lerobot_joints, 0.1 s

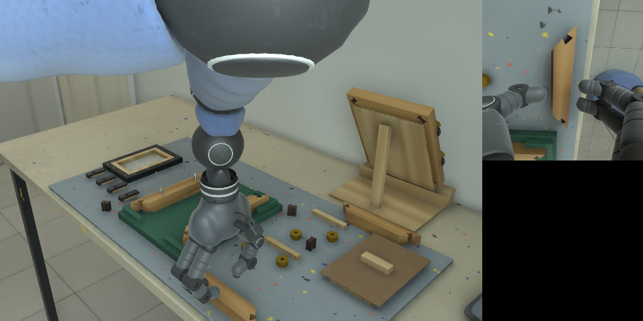R joints 110 63 -132 123 -64 -6 -33, 573 -414 56, 1 1 -100, -100 2 -1, 43, tips 0 -34 158, 15 31 160, -15 32 160. Torso joints 724. Base. Camera 153 -921 614, 61 66 -44, 73 -68 -1
{"j1.pos": 109.9, "j2.pos": 63.0, "j3.pos": -132.1, "j4.pos": 123.2, "j5.pos": -64.3, "j6.pos": -5.7, "j7.pos": -33.1, "grip.pos": 28, "thumb_x.pos": 0.0, "thumb_y.pos": -33.9, "thumb_z.pos": 158.2, "index_x.pos": 15.2, "index_y.pos": 31.5, "index_z.pos": 159.6, "middle_x.pos": -15.2, "middle_y.pos": 32.2, "middle_z.pos": 160.1, "t1.pos": 724.3, "forward.pos": 0.0, "left.pos": 0.0, "turn_left.pos": 0.0}

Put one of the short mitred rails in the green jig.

{"j1.pos": 107.7, "j2.pos": 63.2, "j3.pos": -130.5, "j4.pos": 122.8, "j5.pos": -64.7, "j6.pos": -6.7, "j7.pos": -34.1, "grip.pos": 29, "thumb_x.pos": 0.0, "thumb_y.pos": -33.8, "thumb_z.pos": 158.3, "index_x.pos": 15.2, "index_y.pos": 31.4, "index_z.pos": 159.5, "middle_x.pos": -15.2, "middle_y.pos": 32.3, "middle_z.pos": 160.1, "t1.pos": 725.7, "forward.pos": 0.0, "left.pos": -0.1, "turn_left.pos": 0.0}
